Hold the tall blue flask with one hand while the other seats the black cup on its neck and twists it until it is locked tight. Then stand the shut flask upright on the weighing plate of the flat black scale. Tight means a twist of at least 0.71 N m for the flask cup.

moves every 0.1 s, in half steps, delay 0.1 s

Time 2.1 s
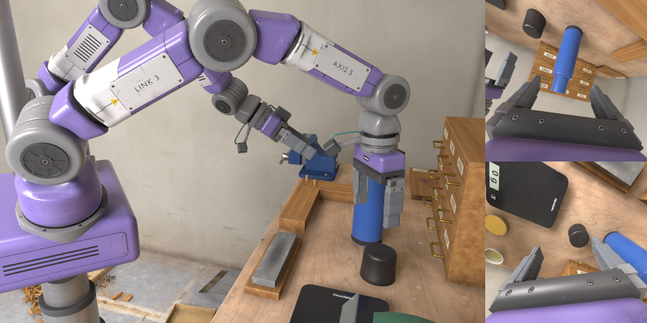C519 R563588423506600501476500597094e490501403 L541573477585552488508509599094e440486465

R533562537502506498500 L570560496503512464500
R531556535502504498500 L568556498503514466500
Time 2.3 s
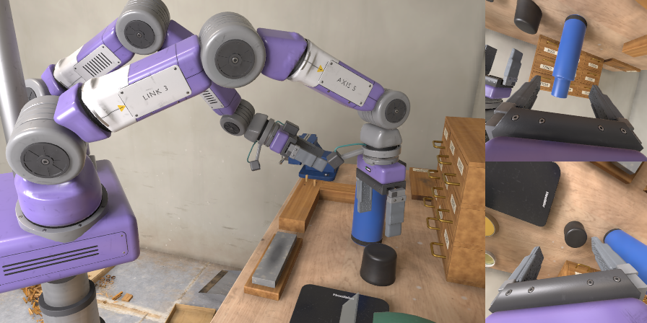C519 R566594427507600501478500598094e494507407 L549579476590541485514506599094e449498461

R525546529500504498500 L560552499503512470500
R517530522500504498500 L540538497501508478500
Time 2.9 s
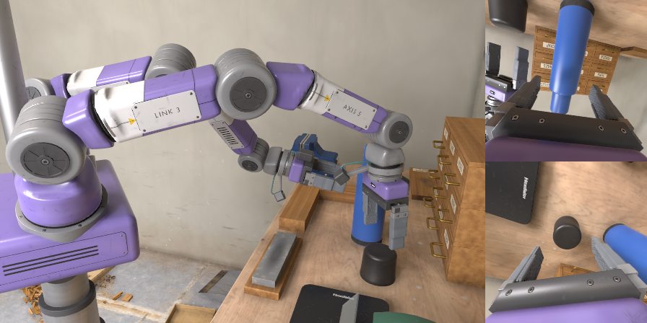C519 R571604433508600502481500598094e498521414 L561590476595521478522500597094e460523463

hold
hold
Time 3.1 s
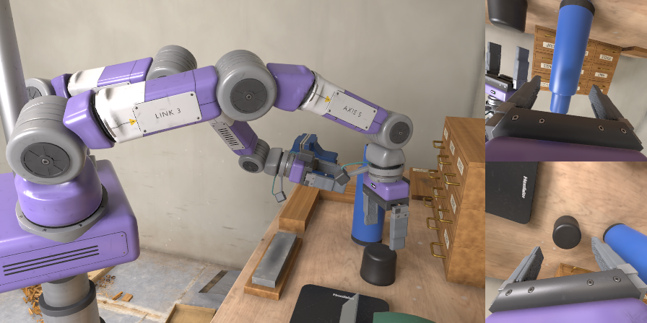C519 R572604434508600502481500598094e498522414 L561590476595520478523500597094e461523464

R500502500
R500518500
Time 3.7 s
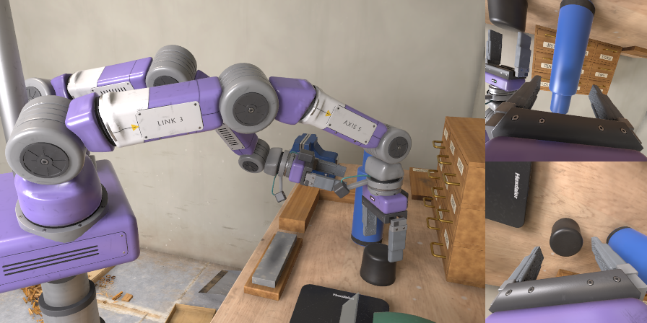C519 R572616434507600502481500598094e500531415 L561590476595521478523500597094e461523464

R502548502
R502540502
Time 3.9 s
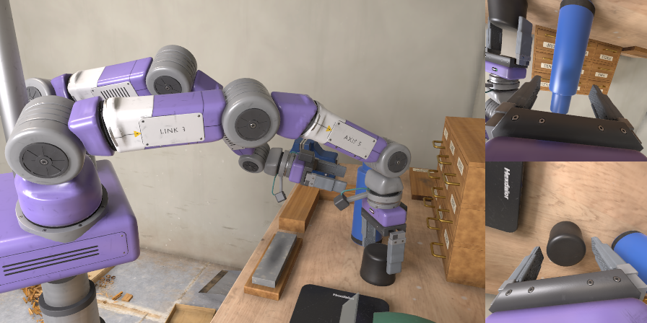C519 R572620434507600502481500598094e500534415 L561590476595521478523500597094e461523464

R504532500
R502518500
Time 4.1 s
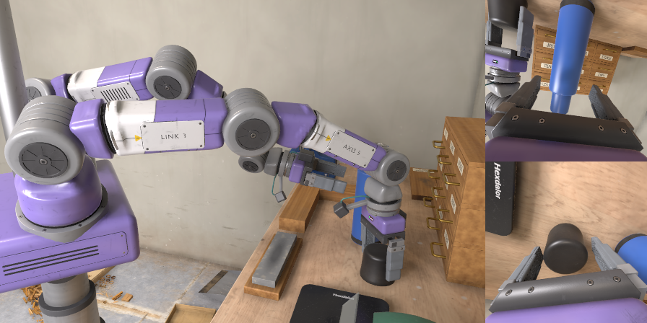C519 R572624434507600502481500598094e500538416 L561590476595520478523500597094e461523464

R500506500
hold
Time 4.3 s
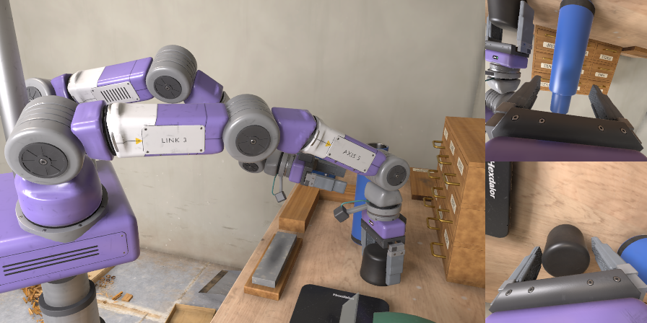C519 R572626434507600502481500598094e500541416 L561590476595521478523500597094e461523464

R500500500500500500460
R500500500500500500460
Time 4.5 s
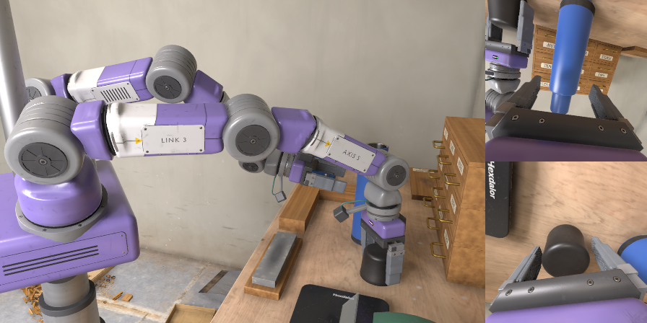C519 R572626434507600502481500598094e500541416 L561590476595520478523500597094e461523464

R500500500500500500460
hold
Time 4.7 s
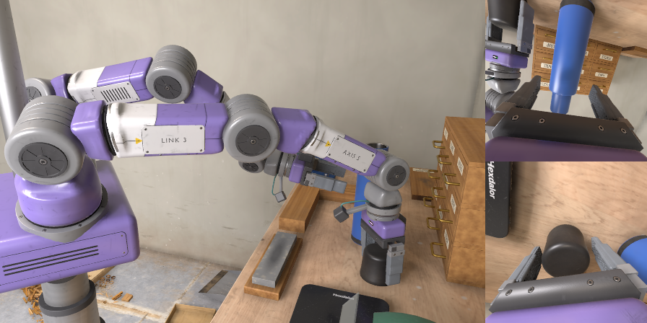C519 R572626434507600502481500598087e500541416 L561590476595521478523500597094e461523464

R500498500500500500460
R500500500500500500460
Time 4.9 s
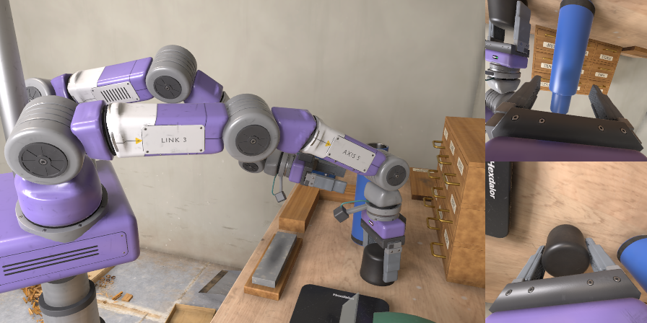C519 R572626434507600502481500598074e500541416 L561590476595520478523500597094e461523464

R500500500500500500490
R500500500500500500490
R500500500500500500490
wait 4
R500482500 L514504498e502514496
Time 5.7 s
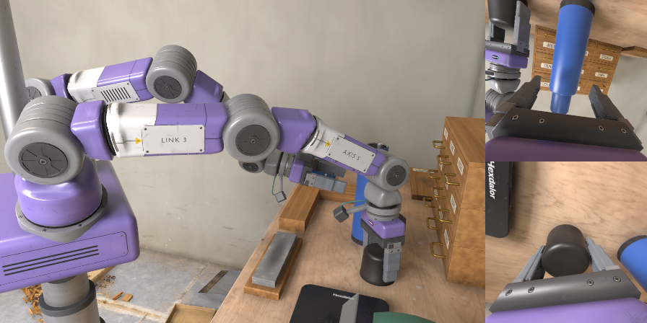C519 R572626434507600502481500598074e500541416 L561590476595520478523500597094e461523464

R498462500 L528508493
R494436500500492500500 L544514487
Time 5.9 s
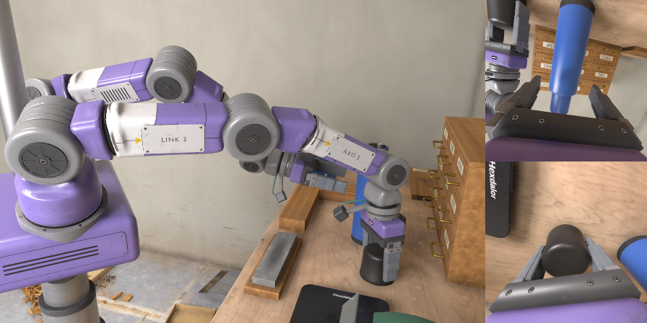C519 R572624434507600502481500598074e500539416 L562590476595520478523500597094e461524464

R488422500498480500500 L556518485
R484420504498448502500 L558520483
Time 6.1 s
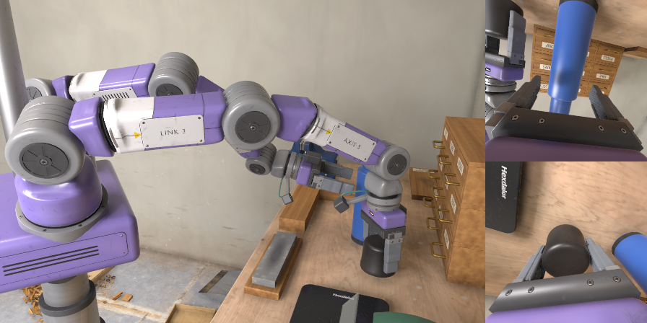C519 R572618434507600502478500598074e500533415 L567592474595520477523500597094e462528464

R480430506496416504500 L554518485
R478430505496402504500 L546514489
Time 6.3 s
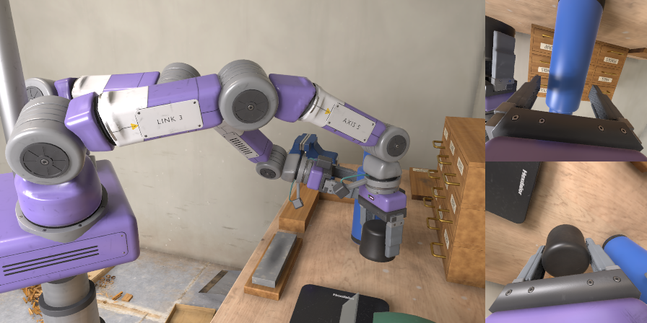C519 R570607435506600502454501589074e498522413 L575594472595520477523500597094e464537468

R476424507496400504500 L536512491
R476420507496400502500 L530510493
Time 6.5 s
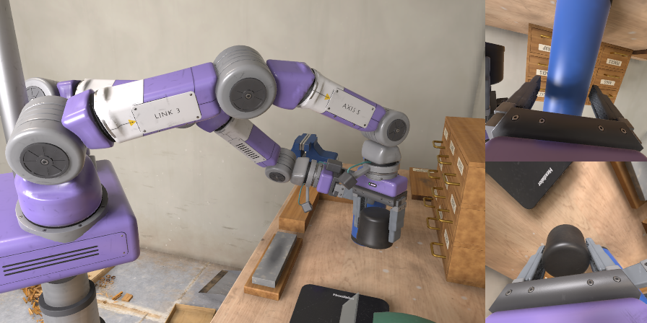C519 R567599435504600503424501565074e497516411 L580596471595520477523500597094e464542470

R476420507496400502500 L524508493500500500460
R476422507496400504500 L514504498500500500460
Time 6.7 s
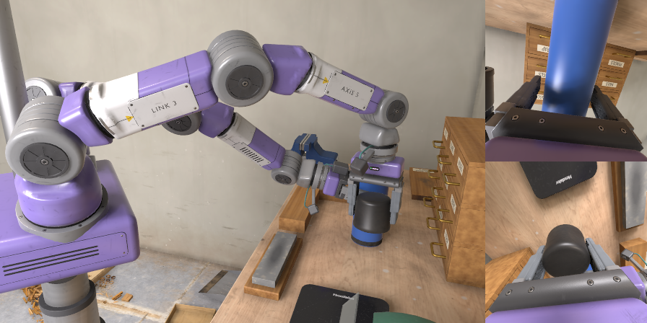C519 R565593436503600502409502541074e496513410 L582597470595520478523500597094e464544472

R476422507496400504500 L504502500500500500460
R476422507496398500500
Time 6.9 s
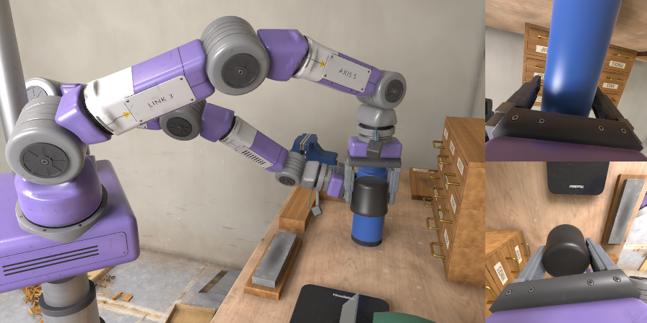C519 R563584437501600501400501504074e494509409 L584597470595521478523500597094e464547473

R476422507498398500500 L500500500500500500460
R478422507500400500500 L500500498500500500490
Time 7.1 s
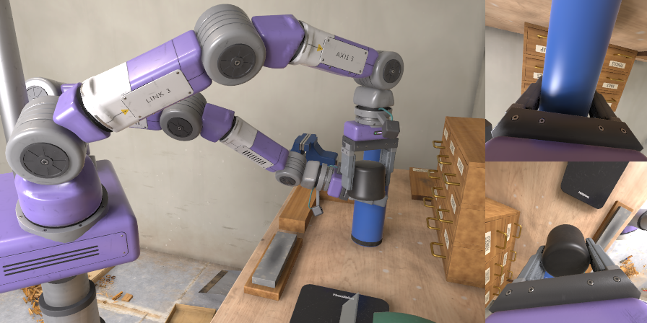C519 R560575437500600500406500466074e492504407 L584597470595520477523500597077e464547473

R478424505500400500500 L500500498500500502490
R478426505500400500500 L500500498500500502490
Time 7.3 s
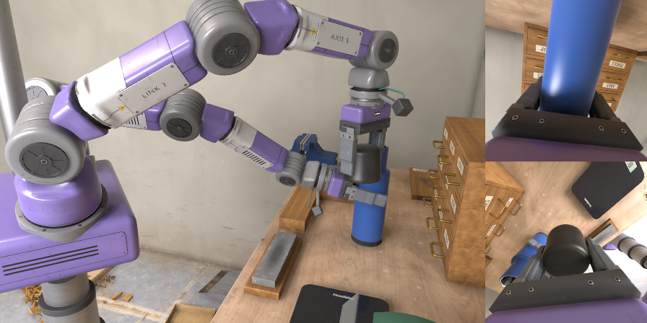C519 R557564438501600500432500427074e489499405 L584597470595520478523500597077e464547473

R476430507500400502500 L498500498500500500500
R476442509500400502500
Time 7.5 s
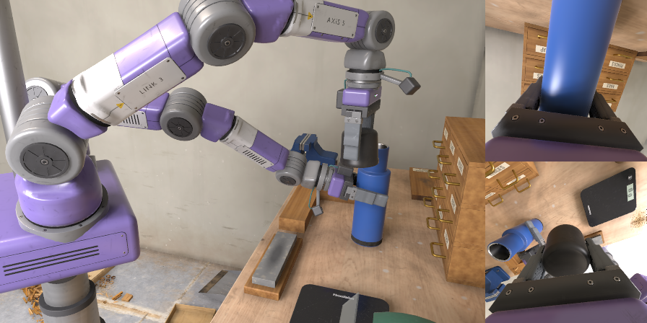C519 R555558439500600500455500411074e488497404 L584597470595521478523500597077e464547473

R474454509500400500500
R458458511500404500500 L500500500
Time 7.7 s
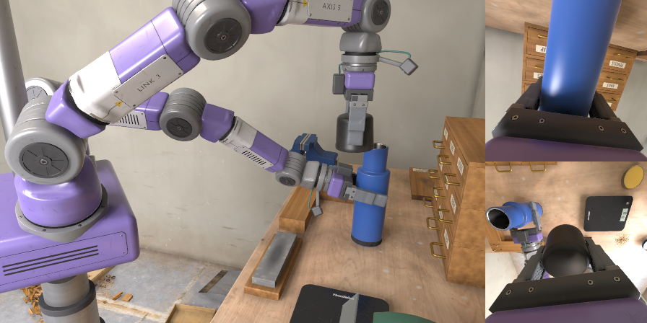C519 R552552440500600500492500400074e487495404 L584597470595520478523500597077e464547473

R442460515500412500500
R448476515500432500500e483482468
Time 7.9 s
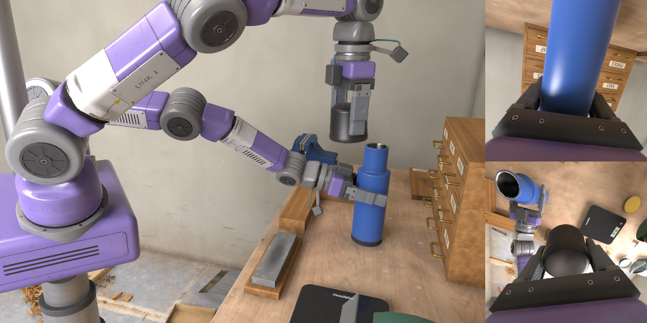C519 R546546441500600500536500407074e482490400 L584597470595520478523500597077e464547473

R466492511500454502500e505512462
R486500504500478502500e511518472
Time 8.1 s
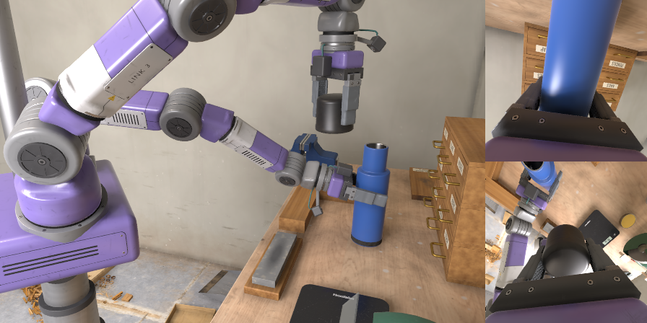C519 R542544443501600500553499415074e482489398 L584597470595520478523500597077e464547473

R496500500e506508488
hold
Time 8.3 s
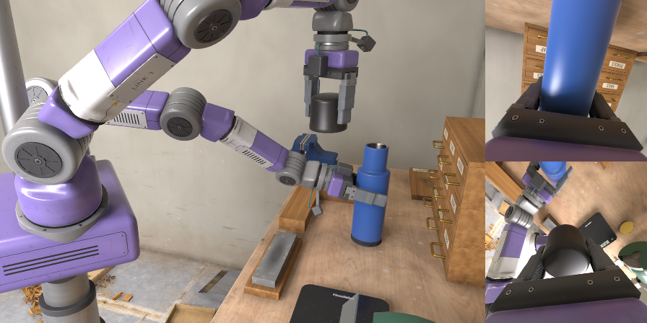C519 R540544443500600500561500421074e483491395 L584597470595521478523500597077e464547473

hold
L500486500
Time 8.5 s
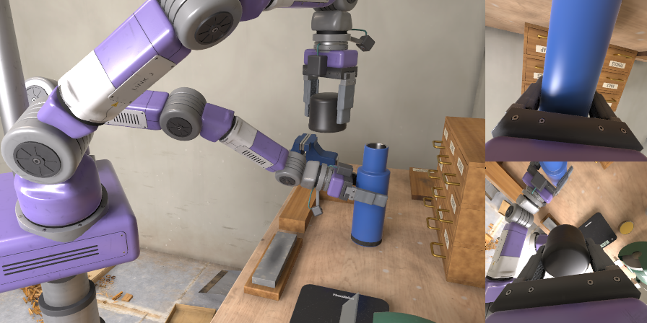C519 R540544443500600500561500421074e483491395 L584597470595520478523500597077e464547473

L498470498500502500500
L492444494500504498500
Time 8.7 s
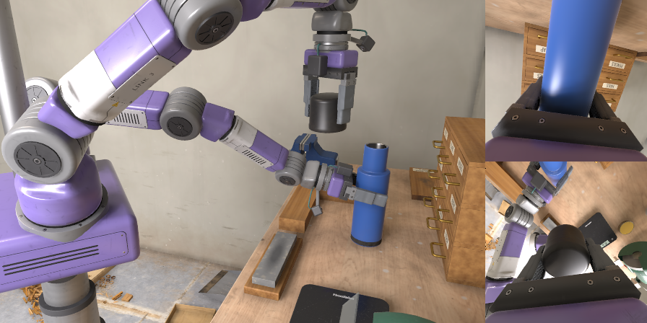C519 R540544443500600500561500421074e483491395 L584597470595521478523500597077e464546473

L478434491500506500500e493426474
L452446481500508500500e487418458
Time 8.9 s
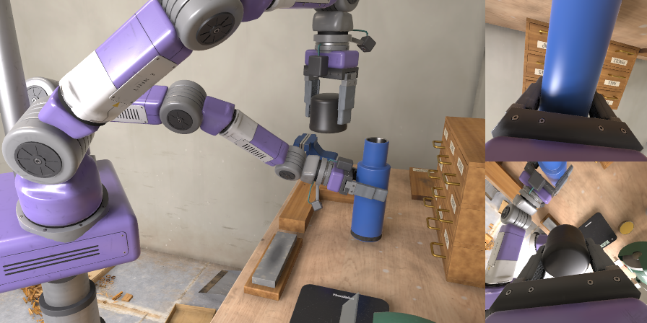C519 R540544443500600500561500421074e483491395 L583592470595521476524500597077e464541472

L425470474500508498500
L413488470500508498500
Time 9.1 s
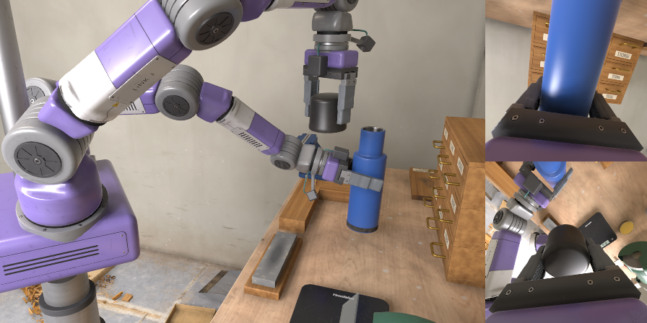C519 R540544443500600500561500421074e483491395 L576586467594521473528500596077e462527465

L411494470500508500500
L417496474500506500500
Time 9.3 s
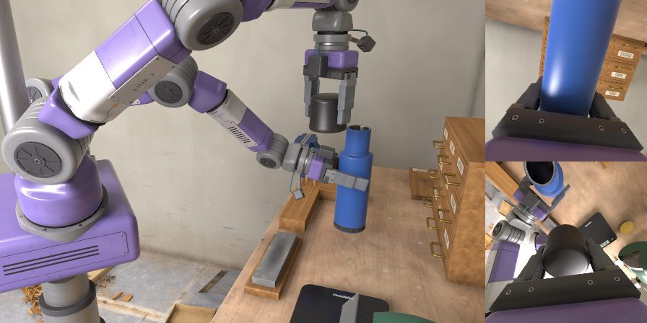C519 R540544443500600500561500421074e483491395 L569585465593521471530500595077e460524462

L427496476500506498500e479468466
L448496481e483480474
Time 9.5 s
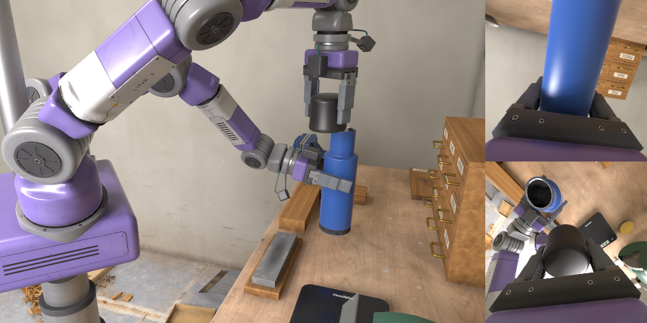C519 R540544443500600500561500421074e483491395 L559585462592521469532500595077e458518459

L468498489e492490486
L484498496500502500500e496496494
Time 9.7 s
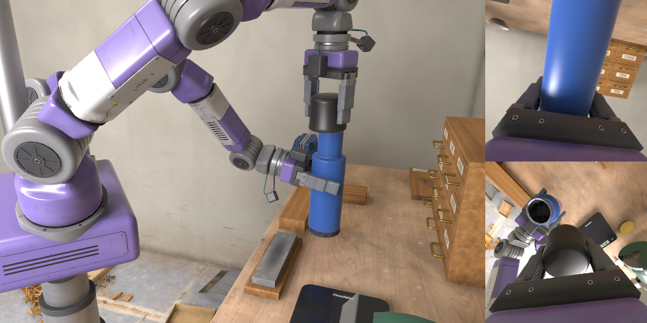C519 R540544443500600500561500421074e483492395 L553585459592521467534500594077e456516455

L494496498e498496498
hold
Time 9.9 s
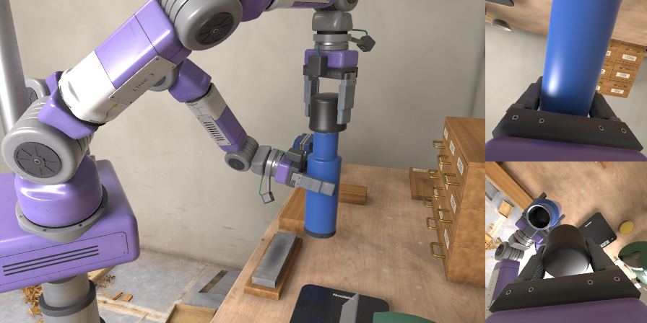C519 R540544443500600500561500421074e483492395 L551585459592521466534500594077e455515455

L498496500
hold
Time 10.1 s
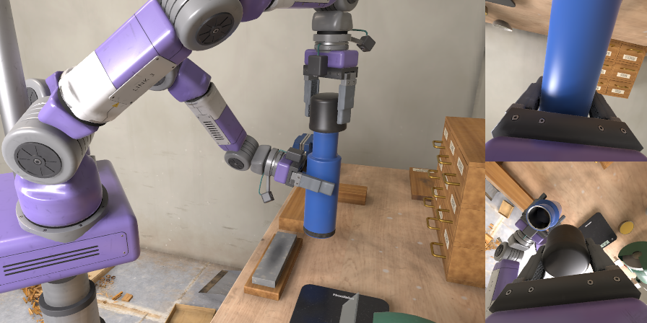C519 R540544443500600500561500421074e483491395 L551585459592521466535500594077e455515455

hold
hold
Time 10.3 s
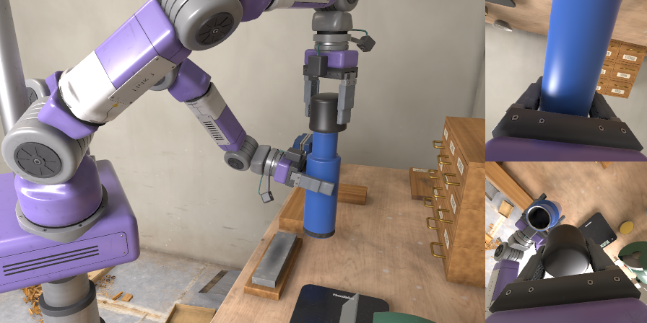C519 R540544443500600500561500421074e483492395 L551585459592521466535500594077e455515455

hold
hold
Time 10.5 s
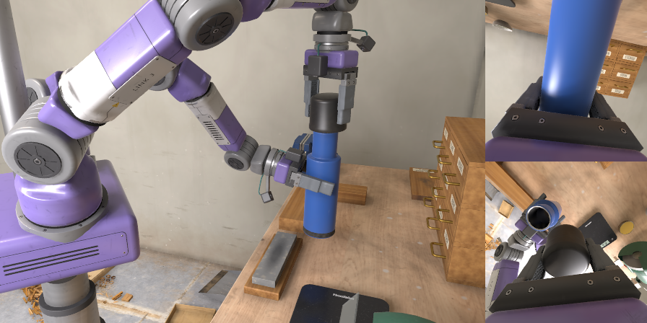C519 R540544443500600500561500421074e483492395 L551585459592521466535500594077e455515455

R500500512
R505502528498500502500
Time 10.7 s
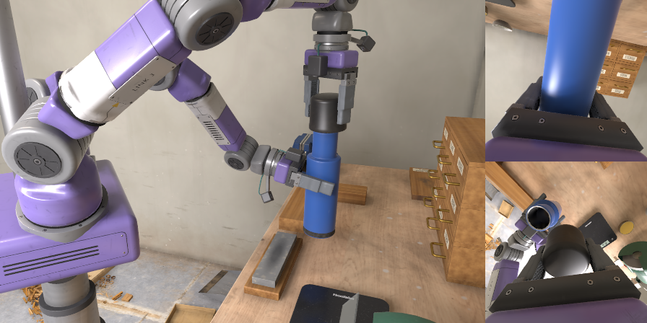C519 R540544443500600500561500421074e483492395 L551585459592521466535500594077e455515455

R509506548496500504500 L500498500
R510508562496500506500
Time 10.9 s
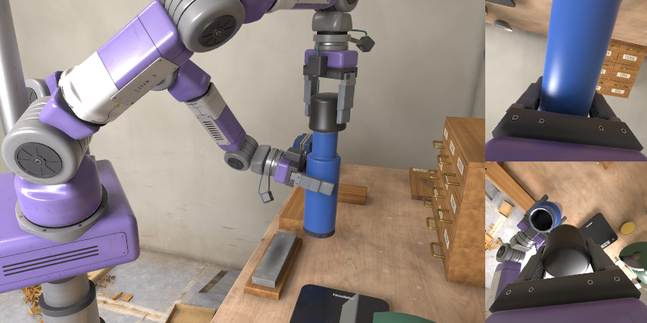C519 R540544446499600499561500421074e485493398 L551585459592521466534500594077e455515455

R510508562496500506500
R509508552496500504500
